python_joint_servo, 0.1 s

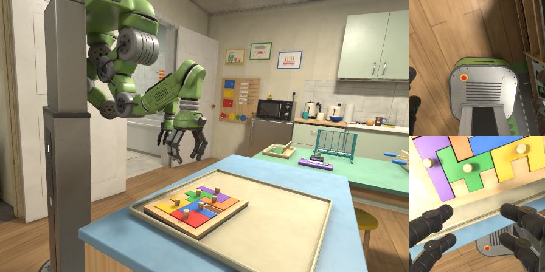R joints 77 -61 91 89 109 161 -142, 137 -448 140, 0 -1 -100, -99 12 -1, 50, tips 19 -33 147, 18 33 147, -18 33 147, -18 -33 147. L joints -26 -33 70 72 126 140 -118, 384 51 47, 0 0 -100, 0 -100 0, 126, tips 18 74 147, 18 -74 147, -18 -74 147, -18 74 147. Torso joints 663. Base. Camera -288 -1004 331, 65 74 -17, 75 -65 7
right.servo_j([1.351, -1.064, 1.580, 1.545, 1.896, 2.809, -2.475])
right.gripper.move(0.050)
right.move_thumb(0.019, -0.033, 0.147)
right.move_index(0.018, 0.033, 0.147)
right.move_middle(-0.018, 0.033, 0.147)
right.move_ring(-0.018, -0.033, 0.147)
left.servo_j([-0.448, -0.583, 1.222, 1.256, 2.205, 2.436, -2.058])
left.gripper.move(0.126)
left.move_thumb(0.018, 0.074, 0.147)
left.move_index(0.018, -0.074, 0.147)
left.move_middle(-0.018, -0.074, 0.147)
left.move_ring(-0.018, 0.074, 0.147)
torso.move(0.663)
base.move(0.000, 0.000, 0.000)

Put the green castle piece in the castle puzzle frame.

right.servo_j([1.350, -1.089, 1.585, 1.558, 1.893, 2.811, -2.477])
